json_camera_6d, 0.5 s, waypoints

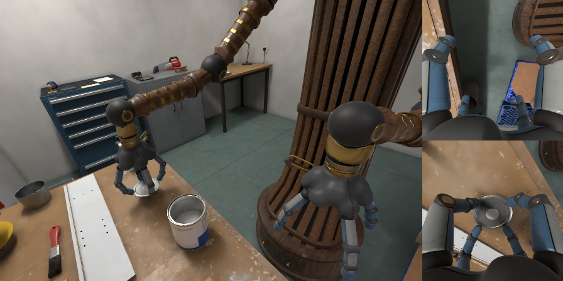R -245 162 715, 8 86 50, 61 35 -71, 84, tips 0 -51 178, 54 0 178, 0 52 178, -53 -1 178. L 284 212 485, 10 86 51, 4 -51 86, 195, tips 0 110 179, 110 0 179, 0 -110 179, -110 0 179. Camera 537, -9 -86 -50
{"right": {"position": [-0.245, 0.162, 0.715], "rotation": [0.787, -0.365, 0.497, 0.611, 0.353, -0.708], "gripper": 0.084, "thumb": [0.000, -0.051, 0.178], "index": [0.054, 0.000, 0.178], "middle": [0.000, 0.052, 0.178], "ring": [-0.053, -0.001, 0.178]}, "left": {"position": [0.284, 0.212, 0.485], "rotation": [-0.994, 0.065, 0.089, 0.043, -0.513, 0.857], "gripper": 0.195, "thumb": [0.000, 0.110, 0.179], "index": [0.110, 0.000, 0.179], "middle": [0.000, -0.110, 0.179], "ring": [-0.110, 0.000, 0.179]}}

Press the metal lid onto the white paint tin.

{"right": {"position": [-0.166, 0.105, 0.584], "rotation": [0.786, -0.371, 0.495, 0.612, 0.353, -0.708], "gripper": 0.069, "thumb": [0.000, -0.044, 0.176], "index": [0.040, 0.000, 0.175], "middle": [0.000, 0.040, 0.175], "ring": [-0.040, 0.000, 0.175]}, "left": {"position": [0.285, 0.213, 0.485], "rotation": [-0.994, 0.065, 0.089, 0.043, -0.513, 0.857], "gripper": 0.195, "thumb": [0.000, 0.110, 0.179], "index": [0.110, 0.000, 0.179], "middle": [0.000, -0.110, 0.179], "ring": [-0.110, 0.000, 0.179]}}
